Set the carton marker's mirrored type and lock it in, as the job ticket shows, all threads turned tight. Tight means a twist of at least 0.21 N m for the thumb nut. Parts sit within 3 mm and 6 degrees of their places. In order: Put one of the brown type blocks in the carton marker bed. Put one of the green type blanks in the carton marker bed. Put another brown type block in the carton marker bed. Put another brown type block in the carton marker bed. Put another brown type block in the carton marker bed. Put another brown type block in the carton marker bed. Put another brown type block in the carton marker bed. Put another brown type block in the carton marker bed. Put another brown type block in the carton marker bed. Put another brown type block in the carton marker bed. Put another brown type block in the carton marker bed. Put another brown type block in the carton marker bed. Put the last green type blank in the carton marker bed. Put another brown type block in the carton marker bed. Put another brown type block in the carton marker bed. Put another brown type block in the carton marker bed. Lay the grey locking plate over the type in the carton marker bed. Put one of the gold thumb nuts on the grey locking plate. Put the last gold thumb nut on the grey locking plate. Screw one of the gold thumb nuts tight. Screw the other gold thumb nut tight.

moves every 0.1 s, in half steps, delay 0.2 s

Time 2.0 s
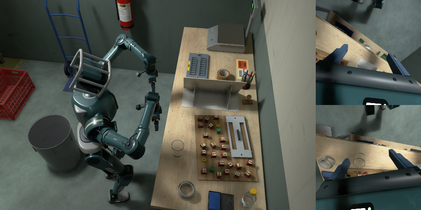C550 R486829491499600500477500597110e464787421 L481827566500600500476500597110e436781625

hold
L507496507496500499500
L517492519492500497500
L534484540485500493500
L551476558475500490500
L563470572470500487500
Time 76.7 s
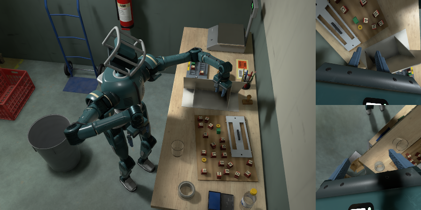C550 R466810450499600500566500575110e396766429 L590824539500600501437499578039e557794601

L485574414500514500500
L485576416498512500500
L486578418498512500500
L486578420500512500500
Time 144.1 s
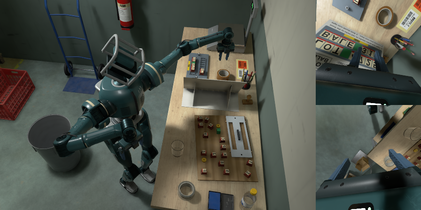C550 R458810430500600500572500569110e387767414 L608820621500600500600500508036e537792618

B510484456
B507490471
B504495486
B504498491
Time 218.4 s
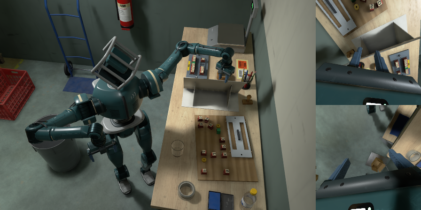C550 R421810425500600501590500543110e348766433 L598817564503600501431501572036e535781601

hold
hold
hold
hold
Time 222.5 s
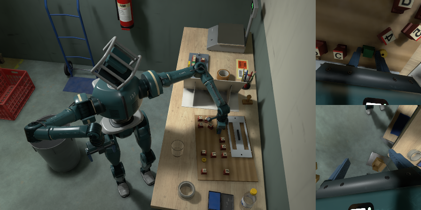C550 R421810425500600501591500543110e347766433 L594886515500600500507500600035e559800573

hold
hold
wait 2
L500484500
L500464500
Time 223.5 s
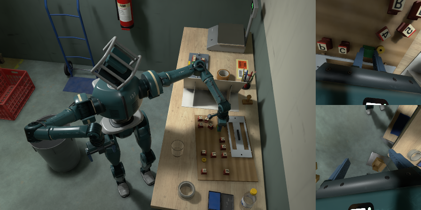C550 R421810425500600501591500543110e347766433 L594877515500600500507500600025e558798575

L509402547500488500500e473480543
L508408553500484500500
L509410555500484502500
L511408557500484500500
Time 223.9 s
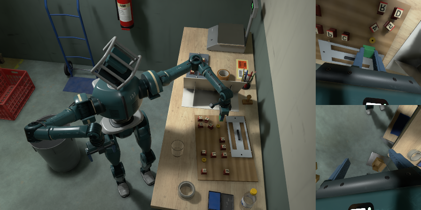C550 R421810425500600501591500543110e347766433 L595856523500600500499500600025e553794583

L511408557500484500500
L509410557502482500500
L509408557502482501500
L511410555500482502500
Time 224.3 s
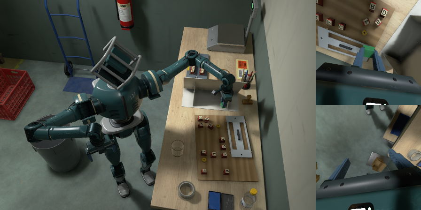C550 R421810425500600501591500543110e347766433 L597837535500600499487501599025e548789590

L510414553500484500500e484468510
L510424549500486500500e481450507
L507440537502490500500e481452505
L504458526500492500500e486460501
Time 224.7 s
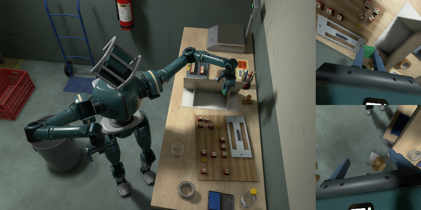C550 R421810425500600501591500543110e347766433 L599819546500600500475500597025e545786593

L503480512e492476500
hold
hold
hold
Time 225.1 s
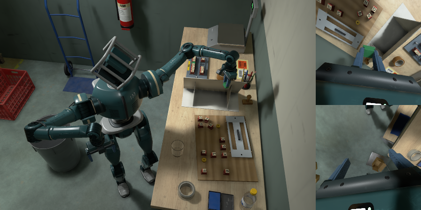C550 R421810425500600501591500543110e347766433 L600811551500600500470500596025e542777593

B498502505
B493507517
B485513535
B478519551
B473523563
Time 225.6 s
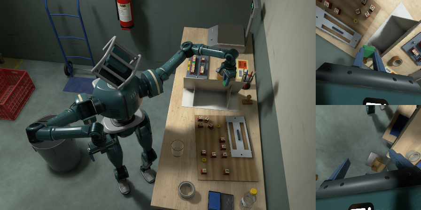C550 R424810427500600501589500545110e350766433 L600811557500600500468500595025e541777597

B471524567
B472523564
B476520556
B483515542
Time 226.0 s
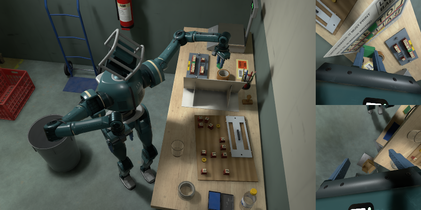C550 R446810442499600501580500560110e370766434 L595812602500600500451500587025e531777627

B491508523
L498498494502500500500
hold
hold
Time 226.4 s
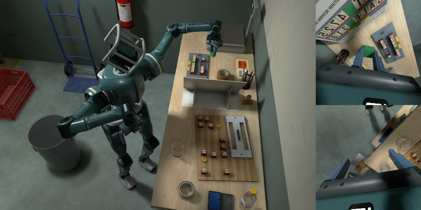C550 R457810453499600500573500569110e385766437 L589812628500600499442501582025e520777649

hold
hold
hold
hold
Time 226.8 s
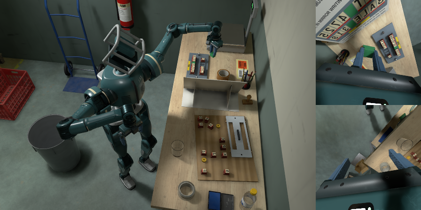C550 R457810452499600500573500568110e385766437 L589811626500600500443500582025e521777649

L499514510500496500500e492490501
L498532526500488500500e475482506
L494554544500480500500e473488510
L493570558500474500500e471500514
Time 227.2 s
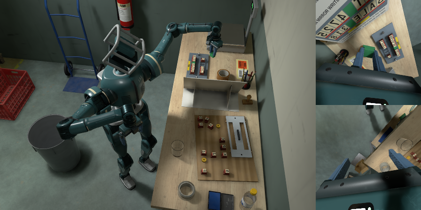C550 R457810452500600501573500568110e385766437 L589813628500600500441500581025e520777649

L493582566500470500500
L492586570500468500500
L492588574500468500500
L492588574500468498500
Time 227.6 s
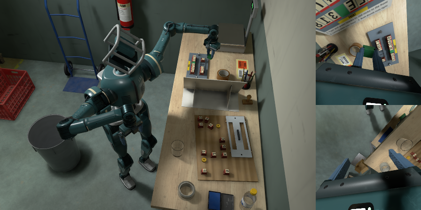C550 R457810452500600501573500568110e385766437 L587828640499600500426500568025e514776652

L492590572500468500500
L492588572502466500500
L492588572502466500500
L492586572500468500500
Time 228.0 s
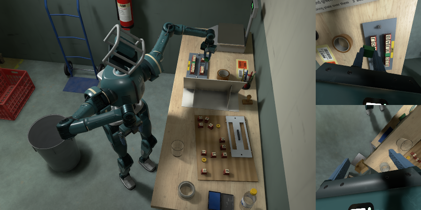C550 R457810452500600501573500568110e385766437 L585847655500600499412500548025e512779654

L492584570500470500500
L493576564502472500500
L494560550502476498500
L497540534500484498500
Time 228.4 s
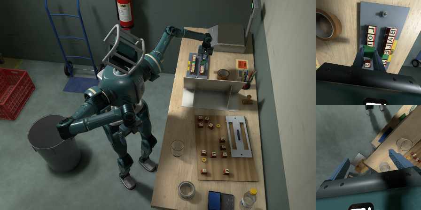C550 R457810452500600501573500568110e385766437 L584865670499600499404500527025e515785654

L499522518500492500500
L500512506
hold
hold
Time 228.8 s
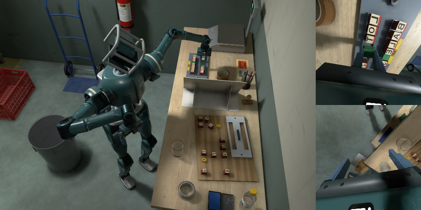C550 R457810452500600501573500568110e385766437 L583873676500600500401500517025e518790653

hold
hold
hold
L500498498
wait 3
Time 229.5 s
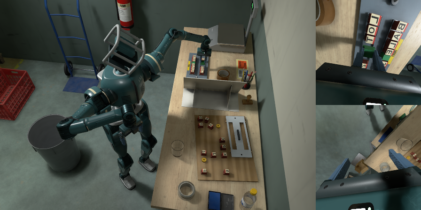C550 R457810452500600500573500568110e385766437 L583873676500600500401500517025e518790653

L500516502
L500532502498500500500
L502542500
L502542500
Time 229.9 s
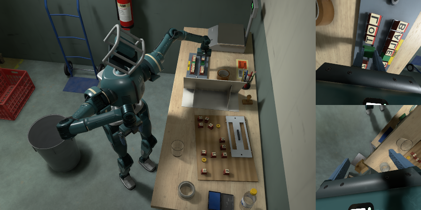C550 R457810452500600500573500568110e385766437 L583875676500600500401500517025e518790653

L500536500
L500526500
L500512500
hold
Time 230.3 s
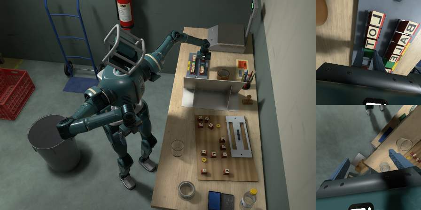C550 R457810452500600501573500568110e385766437 L583884676500600499401500517025e521794652

hold
L500500500500500500511
hold
hold
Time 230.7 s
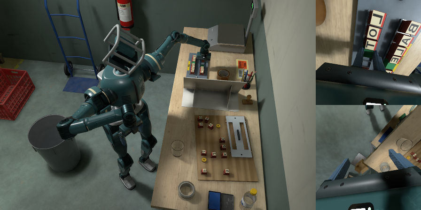C550 R457810452500600500573500568110e385766437 L583885676500600499401500517026e522795652

hold
L500496500
L500482500
L498462500
L498434496
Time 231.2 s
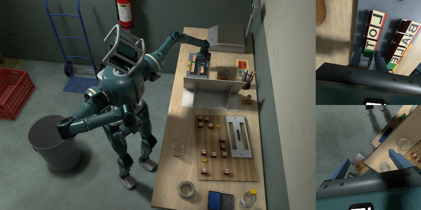C550 R457810452500600500573500568110e385766437 L583885676500600499401500517036e522795652

L499412488
L500402470
L502402454
L501404442
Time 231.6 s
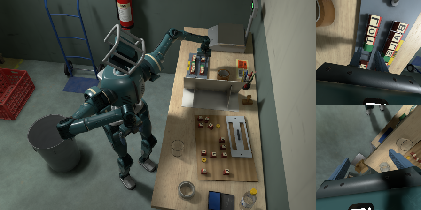C550 R457810452499600500573500568110e385766437 L583872675500600499401500517036e517789653

L501406436
L502406432
L501408434500502500500
L501410434
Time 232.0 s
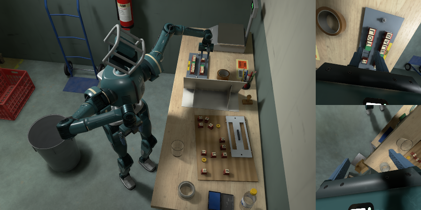C550 R457810452499600500573500568110e385766437 L583851664500600499401500517036e511779654

L501408434
L501410436
L501420444
L502438456
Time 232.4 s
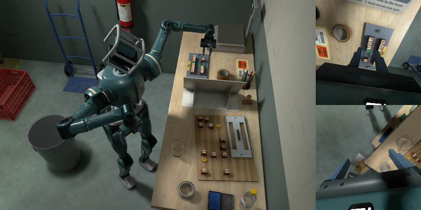C550 R457810452499600500573500568110e385766437 L584832650500600500402501518036e509772652

L501458468
L501480484
hold
hold
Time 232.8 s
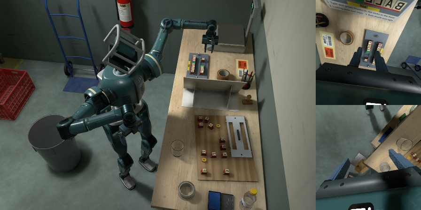C550 R457810452499600500573500568110e385766437 L584818640500600500402500518036e510768650

L500500500
B501499499
B503497490
B508492474
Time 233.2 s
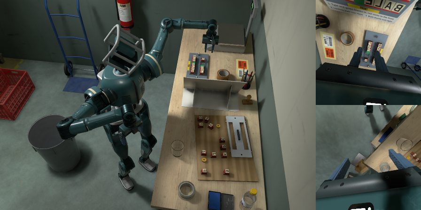C550 R457810452500600500573500568110e385766437 L584817640500600499402500518036e510768650

B514486457
B519481443
B521479436
B521479434
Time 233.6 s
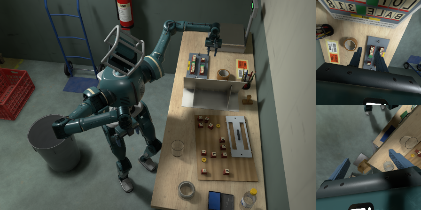C550 R450810447499600500577500563110e377766436 L590817626500600499403501524036e516768640

B519481439
B516484450
B511489466
B505495484
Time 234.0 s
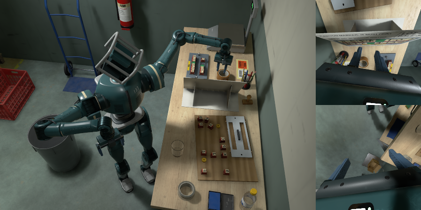C550 R432810434500600501587500550110e356766437 L598817588500600499408500540036e530768612

hold
hold
hold
hold
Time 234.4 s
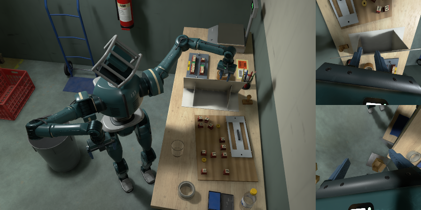C550 R421810429500600501591500542110e348766438 L600817568500600500412500548036e533768601

hold
hold
hold
L495508487500502500503
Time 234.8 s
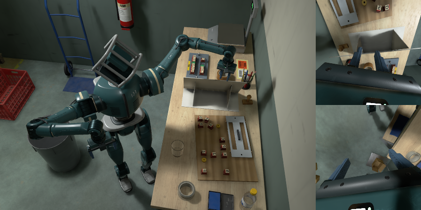C550 R421810430500600501591500542110e348766438 L600817569500600499412500547036e533768602

L487518472500504500500
L480536451500506500500
L475548438500508500500
L471562429500510500500
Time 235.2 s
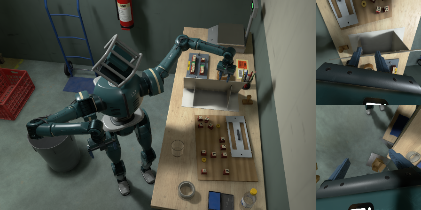C550 R421810430500600501591500542110e348766438 L599819566500600499413500549039e533768602

L469572431500512500500
L470580435500512500500
L473584439500512500500
L474586441500512500500
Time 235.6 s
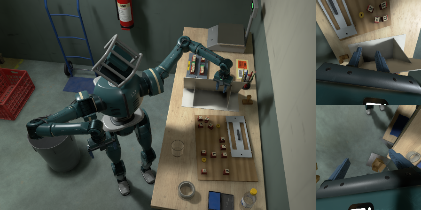C550 R421810430500600501591500542110e348766438 L594831552500600500416500554039e536770600

L473586439500512500500
L473586439500512500500
L474584441500512500500
L474580444498510500500
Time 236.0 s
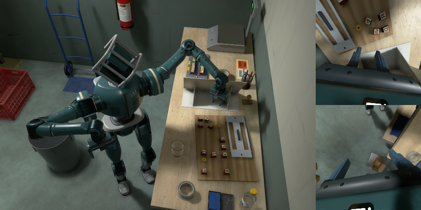C550 R422810430500600501591500542110e348766438 L588849540500600500421500561039e543775596

L478574450498510500500
L482556461500508500500
L487540472500506500500
L495520487
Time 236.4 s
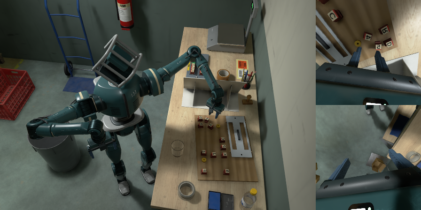C550 R422810430500600501591500542110e348766438 L583866528500600500426500567039e551782589

L497512497
hold
hold
hold
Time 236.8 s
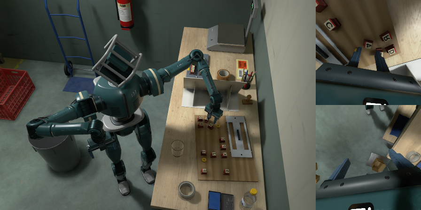C550 R422810430500600501591500542110e348766438 L581872524500600500428500569039e554786587

hold
hold
L500500502
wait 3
L502516500
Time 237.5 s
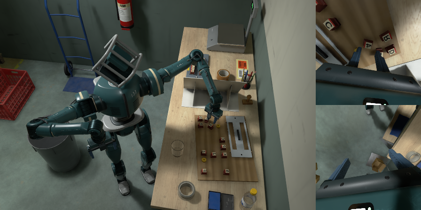C550 R422810430500600501591500542110e348766438 L581872525500600500428500569039e554786587

L501536498
L501554498
L501560498500502500500
L500550500
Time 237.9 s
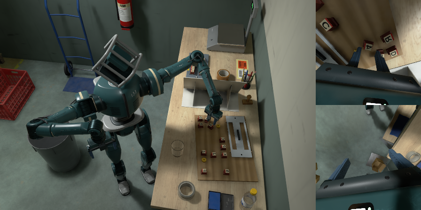C550 R421810430500600501591500542110e348766438 L582877524500600500428500569039e554787586

L498534500
L500516500
hold
hold
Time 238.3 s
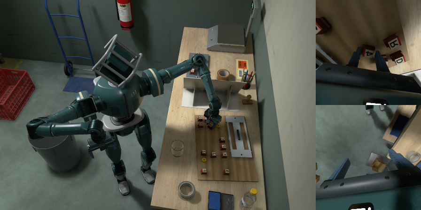C550 R422810430500600501591500542110e348766438 L582886524500600500429500570039e557791583

L500500500500500500461
hold
hold
hold
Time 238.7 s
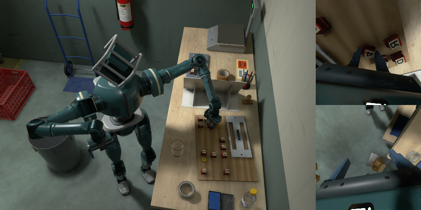C550 R422810430500600501591500542110e348766438 L582886524500600500429500570032e557791583

hold
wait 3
L500482500
L500462500
L500434500
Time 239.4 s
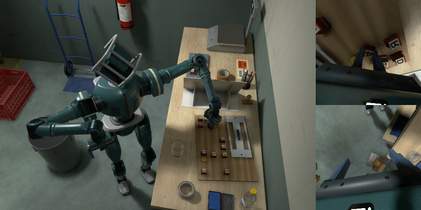C550 R422810430500600501591500542110e348766438 L582886524500600500429500570025e557791583

L500414498500504500500
L497398497500514500500
L495390497500524500500e479480525
L495388497500530500500e481484523
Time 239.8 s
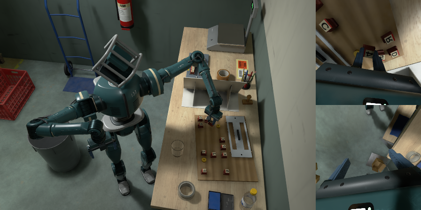C550 R422810430500600501591500542110e348766438 L582874524500600500429500571025e554786586

L495390495500536500500
L494392493502538500500
L494392493502538500500
L494390493500538500500
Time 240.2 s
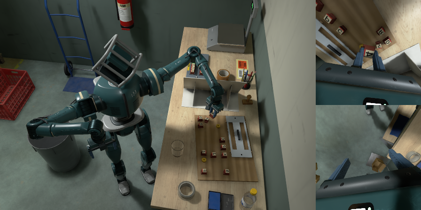C550 R422810430500600501591500542110e348766438 L581851523500600500445501584025e550782591

L493394496500538500500
L495396495500536500500
L495404495500534502500e510490481
L497428495500526502500e503474485
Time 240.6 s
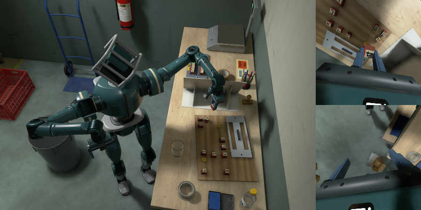C550 R422810430500600501591500542110e348766438 L579831522501600500467500594025e550782591

L497452497500516500500e498470490
L498474499500508500500e499484494
L500492500e498490499
Le498496500
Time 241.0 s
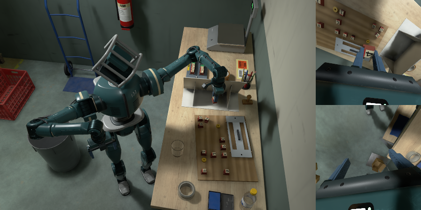C550 R421810430500600501591500542110e348766438 L578812521500600500489500599025e551779588

hold
hold
hold
B498502504
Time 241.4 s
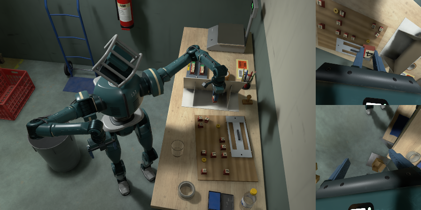C550 R422810430500600501591500542110e348766438 L578811521500600500491500600025e551778587

B493506517
B486513535
B478519551
B473523562
B471524566
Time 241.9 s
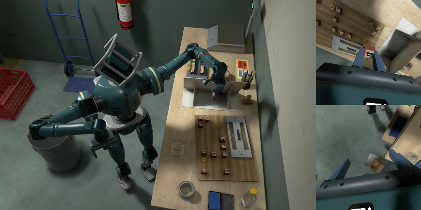C550 R427810432500600501589500546110e354766437 L579811531500600500486500599025e549778596

B473523565
B476520557
B482515543
B489509527
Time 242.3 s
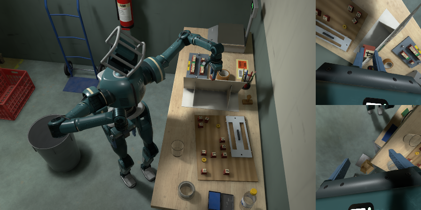C550 R450810449499600500578500562110e377766440 L581811574500600500468500595025e539778632

hold
hold
hold
hold
